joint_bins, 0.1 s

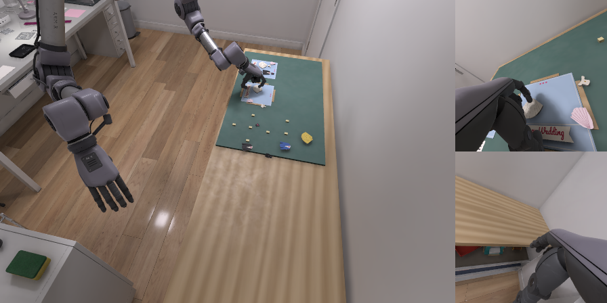R joints 1 26 110 22 -73 9, 486 -386 1040, 0 0 -100, 100 0 0, 96, tips 15 -12 123, 26 105 124, 5 106 125, -16 106 122, -40 102 103. L joints -32 5 101 -36 -60 87, 226 386 855, 0 -1 -100, -37 -93 1, 35, tips 15 -12 113, 24 -80 113, 5 -44 74, -11 -40 66, -27 -38 59. Torso joints 720. Base. Camera 937 -381 1654, -46 40 -79, 63 78 3

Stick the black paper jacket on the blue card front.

128 128 128 128 128 128 255 128 128 128 128 128 128 128 128 128 128 128 128 128 128 128 136 130 123 132 111 146 94 128 128 128 128 128 128 128 128 128 128 128 128 128 128 128 128 128 128 128
